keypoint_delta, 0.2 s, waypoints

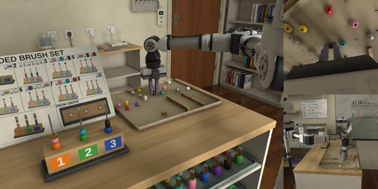R 45 401 980, 2 100 1, 97 -2 25, 15. Base. Camera 426, -1 39 92, 100 3 0

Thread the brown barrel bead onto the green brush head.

R500496500505500501495500499 B500500500
